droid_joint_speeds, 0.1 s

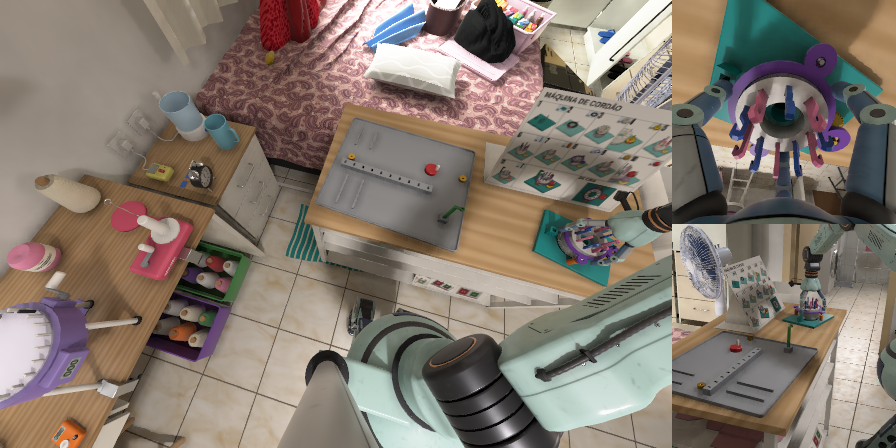R joints 46 53 69 7 53 56, 418 -455 59, 0 1 -100, -28 -96 -1, 117, tips 0 -68 147, 56 32 147, -58 32 147. Torso joints 280. Base. Camera 26 225 704, 35 10 -93, 26 -96 0

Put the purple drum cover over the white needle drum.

[-0.01, 0.02, 0.04, 0.00, -0.06, 0.00, 0.28, 0.000, 0.000, 0.000, 0.000, 0.000, 0.000, 0.000, 0.000, 0.000, 0.000, 0.000, 0.000, 0.00]
